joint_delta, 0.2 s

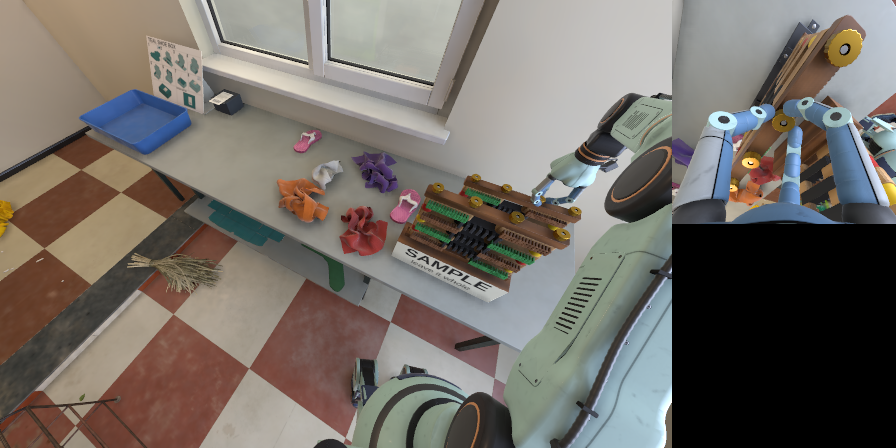R joints 29 45 58 4 70 167, 553 -311 249, 0 0 -100, -96 29 0, 25, tips 0 -21 146, 18 -2 143, -8 21 144. Torso joints 277. Base. Camera 42 219 774, 54 8 -84, 14 -99 0

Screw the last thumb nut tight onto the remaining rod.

R499500502501501499517t500491500i509515503m484497503
